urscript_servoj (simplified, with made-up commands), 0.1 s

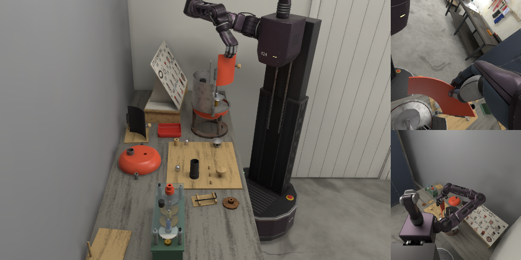R joints 114 58 -92 130 120 -67 -10, 329 -92 455, -8 -11 -99, 12 99 -12, 0, tips 12 34 104, 18 44 105, 4 44 105, -11 41 101, -24 42 92. Torso joints 800. Base. Camera 1578 812 983, -64 -56 -52, -67 74 3
servoj([1.9898, 1.0053, -1.6062, 2.2706, 2.1001, -1.1631, -0.1717])
rq_move(255)
set_thumb([0.012, 0.034, 0.104])
set_index([0.018, 0.044, 0.105])
set_middle([0.004, 0.044, 0.105])
set_ring([-0.011, 0.041, 0.101])
set_little([-0.024, 0.042, 0.092])
set_torso([0.800])
set_base([0.000, 0.000, 0.0000])

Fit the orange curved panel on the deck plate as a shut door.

servoj([1.9797, 1.0087, -1.6113, 2.2768, 2.0885, -1.1563, -0.1730])
rq_move(254)
set_thumb([0.011, 0.062, 0.089])
set_index([0.016, 0.025, 0.095])
set_middle([0.004, 0.039, 0.102])
set_ring([-0.010, 0.037, 0.099])
set_little([-0.023, 0.042, 0.092])
set_base([0.000, 0.000, 0.0001])
